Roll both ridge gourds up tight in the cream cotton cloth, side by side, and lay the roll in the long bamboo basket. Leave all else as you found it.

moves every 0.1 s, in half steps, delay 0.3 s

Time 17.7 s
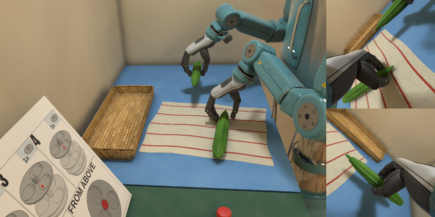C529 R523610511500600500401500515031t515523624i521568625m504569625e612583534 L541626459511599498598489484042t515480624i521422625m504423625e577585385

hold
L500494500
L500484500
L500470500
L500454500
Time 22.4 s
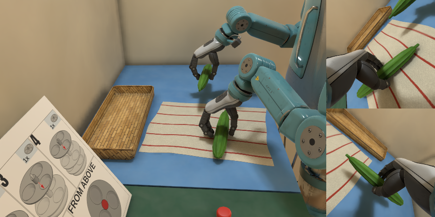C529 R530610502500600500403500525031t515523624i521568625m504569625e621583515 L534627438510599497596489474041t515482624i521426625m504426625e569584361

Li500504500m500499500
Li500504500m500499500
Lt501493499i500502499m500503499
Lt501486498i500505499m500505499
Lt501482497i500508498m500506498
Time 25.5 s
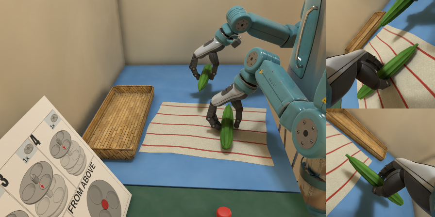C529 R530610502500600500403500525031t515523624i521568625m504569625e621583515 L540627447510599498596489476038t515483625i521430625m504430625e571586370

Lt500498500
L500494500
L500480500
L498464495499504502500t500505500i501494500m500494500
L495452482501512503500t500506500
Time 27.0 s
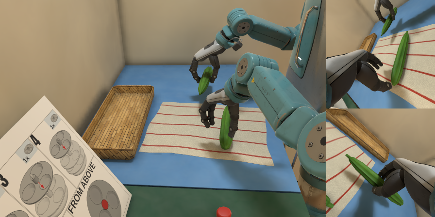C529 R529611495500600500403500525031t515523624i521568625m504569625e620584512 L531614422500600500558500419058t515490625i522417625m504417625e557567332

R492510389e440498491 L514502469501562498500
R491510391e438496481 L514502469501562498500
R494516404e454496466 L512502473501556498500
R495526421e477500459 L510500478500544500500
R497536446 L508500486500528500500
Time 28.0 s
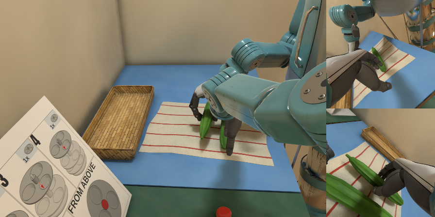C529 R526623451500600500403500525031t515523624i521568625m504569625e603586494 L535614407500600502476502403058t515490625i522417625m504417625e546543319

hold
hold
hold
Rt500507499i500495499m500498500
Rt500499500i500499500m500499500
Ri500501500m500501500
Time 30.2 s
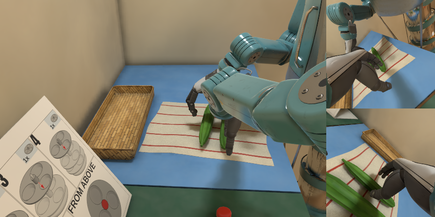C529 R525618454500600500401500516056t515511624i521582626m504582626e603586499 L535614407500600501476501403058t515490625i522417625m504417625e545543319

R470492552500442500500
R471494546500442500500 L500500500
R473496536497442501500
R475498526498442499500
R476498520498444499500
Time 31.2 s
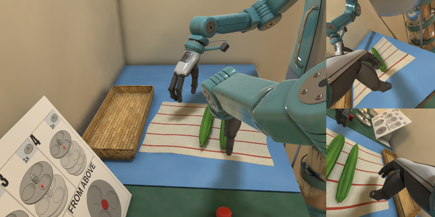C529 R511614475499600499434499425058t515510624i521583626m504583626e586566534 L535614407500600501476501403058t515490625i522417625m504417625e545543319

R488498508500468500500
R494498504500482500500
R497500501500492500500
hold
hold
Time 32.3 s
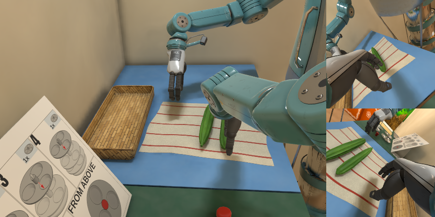C529 R506614479500600498476498403058t515510624i521583626m504583626e574559530 L535614407500600501476501403058t515490625i521415626m504418625e545543319

Li498491498
hold
Lm500501494
Lt500501500m500500495
hold
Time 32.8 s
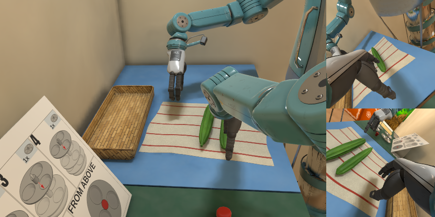C529 R506614479500600498476498403058t515510624i521583626m504583626e574559530 L535614407500600501476501403070t515511623i516395624m506456580e545543319

Rt500497500i499504500m500494498
Rt500490501i497511501m500480487
Rt500483500i495518499m501464467
Rt500482498i495516498m502469459
Rt500487497i497510497m502483467
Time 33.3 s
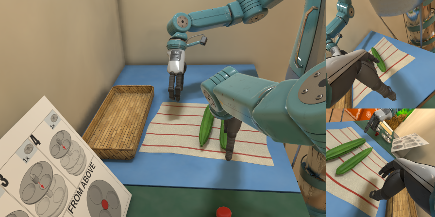C529 R506614479500600498476498403059t515509625i521586626m504579624e574559530 L535614407500600501476501403072t515512623i516394624m506457574e545543319

Rm501496484
Rm501498493
Rt501499500m500500495
hold
R502500501t500508502i500498500 Lt500493502i499502501
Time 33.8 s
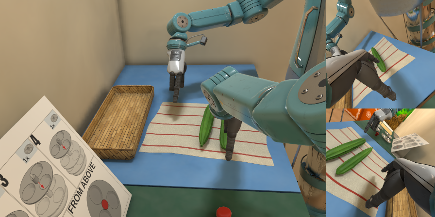C529 R506614479500600498476498403070t515488623i515602625m506544579e574559530 L535614407500600501476501403072t515512623i516394624m506457574e545543319

R509500500t500515502i500493501 L502500501t500488502i499507502
R521500498t500517501i500490500 L503500503t500485501i500511501
R538500497t500513500 L508500508t500489500i500513501
R554502497t500511500i500497498 L509500510t500491500i500511500
R564502498i500494499 L510500513t500490500i500511500
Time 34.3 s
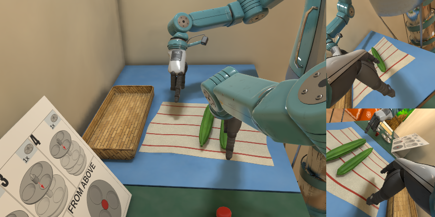C529 R507614479500600498476498403056t515498625i515594627m506544574e574560531 L535614408500600501476501403061t515504625i515399625m506457574e545543319

R570502496t500506500i500490500 L511500514t500495500i500511500
R570502496t500504500i500495500 L511502514t500497500i500504500
R570502496i500496500 L510502513t500497500i500504500
R568500495i500497500 L510500513
R570502496t500499500i500499500 L510500513
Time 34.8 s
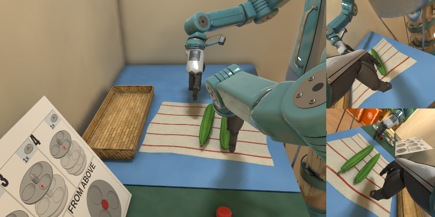C529 R523614478499600498476498403036t515512624i515583626m506544574e585562538 L537614411500600501476501403037t515490625i515418626m506457574e545545321

R570502496t500502500i500497500 L510500513t500500499i500502500
R570502496t500509499i500491499m500500497 L511500514t500495499i500507499m500500499
R568502495t500501500i500498500m500500499 L511502514t500501500i500501500m500499500
R568502495t500498500i500502500m500500501 L511502514t500499500i500498500m500500501
R564504493 L516504509t500501500m500500501
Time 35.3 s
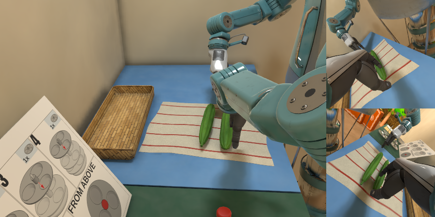C529 R541614477499600498476498403032t515515624i515579626m506544574e599562545 L540614414500600501476501403033t515487624i515421626m506457574e544547323

R560506492m500500501 L522506505
R552512490 L530510500
R545516487 L537514496
R541518487 L539516495
R536516488 L536516494
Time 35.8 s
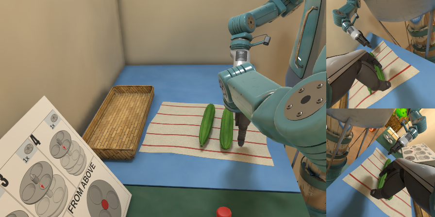C529 R558615475499600498476498403032t515515624i515579625m506544574e611559549 L545615417500600501476501403032t515486624i515421625m506456575e545550325

R528512491 L528512495
R518508493 L519508495
R510504498 L510504498
hold
hold
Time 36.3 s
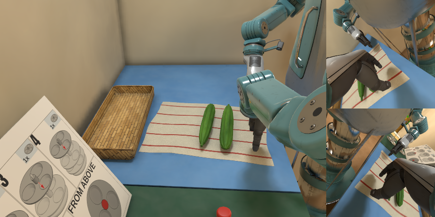C529 R567619472499600498476498403032t515515624i515579625m506544574e617560549 L554619415500600501476501403032t515486624i515421625m506456575e549552323

hold
R505510498 L507510499
R515520496 L515520496
R523528493 L522528490
R525532493 L525532489
R518530495 L517530492
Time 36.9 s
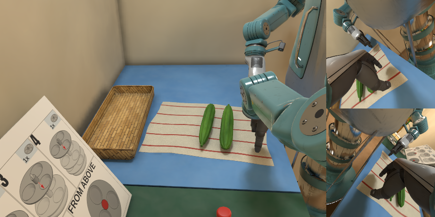C529 R569620471500600498476498403032t515515624i515579625m506544574e618560549 L555620415500600501476501403032t515486624i515421625m506456575e550553323

R510526498 L511526496
R503518499 L503520499
R500514500 L502514501
hold
R502506501
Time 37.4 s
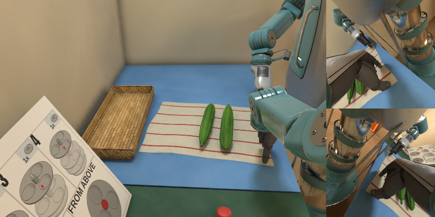C529 R573628470500600498476498403032t515515624i515579625m506544574e621562547 L559628413500600501476501403032t515486624i515421625m506456575e553555322

hold
Lt501499500
Lt501499501
R500506500t500503500i500498500 Lt500496500i500503500
R501506498t500507499i500493499m500500498 L500506500t501491499i501508499m500500498
R500506496t501513499i501489499m500500497 L501508503t501486498i501512498m500500497
Rt501515498i501487498m500500497 L500508504t501485498i501512498m500500497
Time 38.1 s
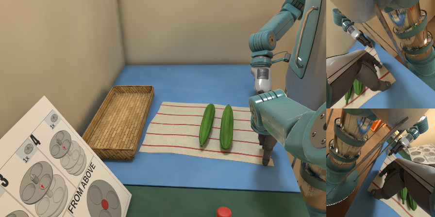C529 R573629470500600499476499403032t515514624i515579625m506544574e621562547 L560629413500600501476501403033t515487624i515421625m506456575e553556323

R500506496t501514498i501489498m500500497 L502506505t501486499i501510499m500500497
R498506495t501513498i501492498m500500497 L502506505t501488498i501507499m500500497
R498506495i500495499m500500497 L502506505t500489498i500506499m500500497
R500504496t500508499i500495500m500500497 L502506505t501491499i500505499m500500497
R501504494t500504500i500498501m500500497 L502504505m500500497
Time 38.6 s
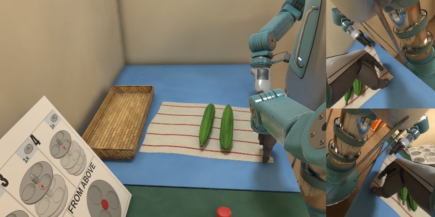C529 R573629469500600499476499403015t516525623i516565624m506544571e621563546 L560629414500600501476501403016t515476623i516435623m506456571e553557323

R501504494t500506499i500496499m500500497 L500504504t500494500i500504500m500500497
R500504496t500506499i500495499m500500497 L501504507t500494499i500504500m500500497
R500504496t500506499 Lt500494499i500504500
R498502495t500505500i500496500m500501498 L502504505t500494499i500504499m500499498
R498502495t500505499 L502504505t500494499i500504499
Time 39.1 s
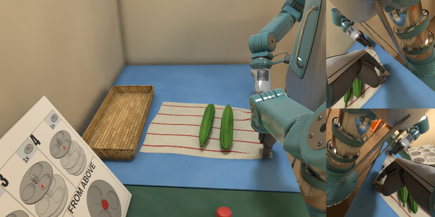C529 R573629468500600498476498403003t516534622i517559623m506544566e621564546 L560629415500600501476501403003t516467622i517442623m506456566e553557324

R500502496t500505499i500496499 L502504505m500499499
R500502496t500505499i501495499m500501500 L500504504t501495499i501504499
R500502496 L499504506
R500502496 L499504506t501494499i501504499
R500502496t501506499i501495499 L502504505
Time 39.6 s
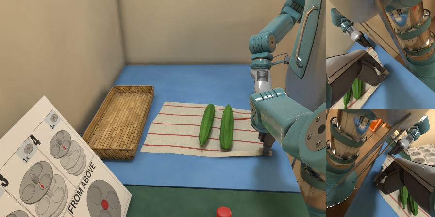C529 R572629467499600498476498403000t516539621i517555623m506544563e620565545 L561630416500600501476501403000t516462622i517445623m506456563e553558325

R500502496 L502502505i500505499
R500502496t501507498i501494498 Lt500494498
R500502496 L500502504
Rt501507498i501493498 Lt500493498i501506498
hold
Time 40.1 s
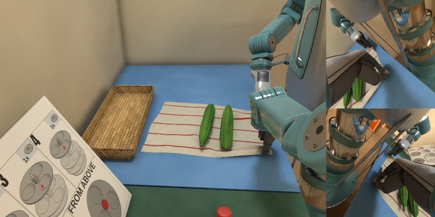C529 R572629466500600498476498403000t516540622i517554623m506545563e620565544 L561629417500600501476501403000t516461622i517445623m506455563e553559326

R498496499 L499496502
R496486500t501508497 L497486501i501507498
R493478501i501492497 L493478501
R493472501t500509497 L490474502t500493498
R495478502 L495478502t500492498
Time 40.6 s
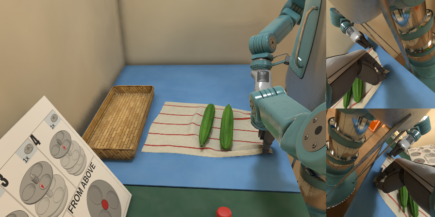C529 R572629465500600498476498403000t516540623i517553624m506545563e620566544 L561629418501600501476501403000t516461622i517446623m506455563e553560326

L497488501i501507497
Li501508497
R500500500 L500500500t500492497
hold
R497498501 L500500500
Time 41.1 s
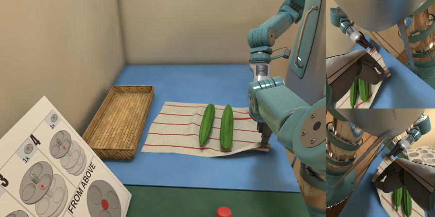C529 R571624465500600498476498403000t516540623i517553624m506545563e619565545 L559624419500600501476501403000t516461623i516446624m506455563e552558326

R490494502500500496500 L490494502500500496500
R478488506499500488500 L478488506499500488500
R457476509495500481500 L457478509494500480500
R442466514492500473500 L442468514492500473500
R431464518492500468500 L431464518492500468500
R425466517492498468500 L427466518492500468500
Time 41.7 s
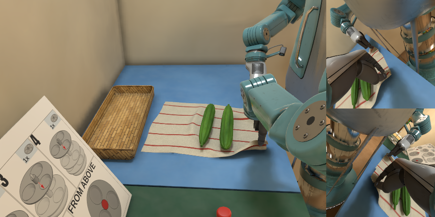C529 R568622466505600497476499403000t516540623i517553624m506545563e616565545 L557622419506600500476502403000t516460623i516446624m506455563e549557327

R425474517493498471500 L424474519493500471500
R425484517494500473500 L424484519494500473500
R425498517495500476500 L426498520495500476500
R427510518495500481500 L428508519496500479500
R434516517496500485500 L434516517496500485500
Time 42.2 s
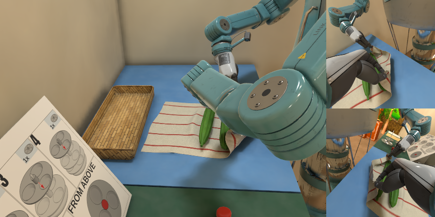C529 R550614470532594491476499403000t516540623i517553624m506545563e596564541 L538614423532594493476501403000t516460623i516446624m506455563e536554336

R441520515498500490500t501509497 L441518515496500489500
R446520513499500493500 L446520513499500493500
R451518511500502496500 L451520511498500495500e483498554
R464514508500502496500 L461514509e485494544
R477510507501500498500 L476508505498500499500e492496529
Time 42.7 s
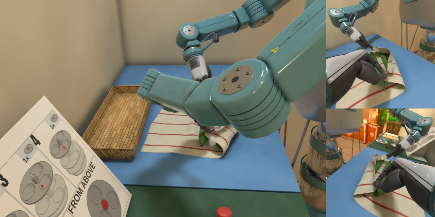C529 R533616475546588487477498403000t516540623i518553624m506545563e579563531 L521616428547588490476502403000t516460623i516445624m506455563e529556353

L490506502e497500512
R497502501 L497502501
hold
hold
hold
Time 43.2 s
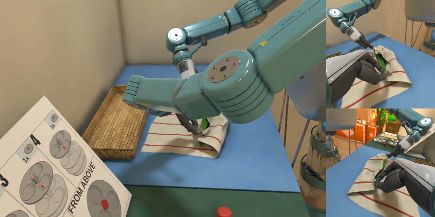C529 R526619476548587487476498403000t516540623i518553624m506545563e571561524 L515619430549586489476502403000t516460623i516445624m506455563e526555363

R499500502t500506498i500495498m500500501 L499502497t500495498i501506498m500500501
R500500504t500493501i499507501m500501503 L497502497t500507501i500494501m500501505
R499500506t500479502i498521502m500497507 L496502494t499520502i499480502m500501510
R499502506t500475501i498525501m500498509 L496500494t499525502i498475502m500500507
R500502509m500499507 L497500492m500500503
R500502509m500501505 L497502492m500500502
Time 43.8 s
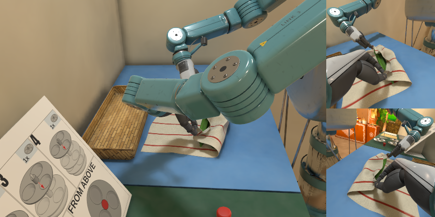C529 R526619477548587487476498403000t515537623i517557624m506545565e571561524 L514619429549587489476502403000t516463623i517443624m507456566e526556362

R500502511 L497502492m500500503
R500502509 L495502491
R499500508 L495502491
R499500508 L494502493
R491498511500500504500 L488498497500500504500
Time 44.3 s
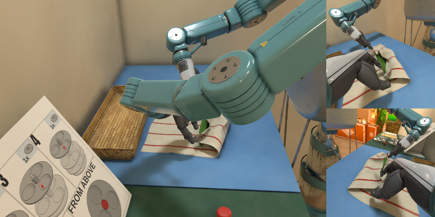C529 R526619479548587487476498403032t515515624i515579625m506544574e572561525 L513619427549587489476502403032t515486625i515421626m507456573e526555362

R480496511502500510500 L478496501502500510500
R462494512505502518500 L461492505505500518500
R448492514507502525500 L445492511507498525500
R435490517508502532500 L434490517508496532500
R428492521509504534500 L428492519507496534500
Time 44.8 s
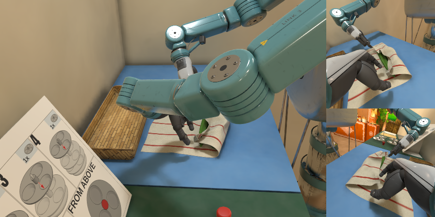C529 R523619482544589488476498403033t515514624i515579625m506544575e571560526 L509619426545589490476502403033t515486625i515421626m506456574e526555361

R426492520509504534500 L427492518506496536500
R426492520509504534500 L426492520508496536500e489484510
R430494519510504533500 L428494521509496534500e491486511
R433494518509504530500 L434496517506496531500
R450496515507504523500 L450496513505496524500
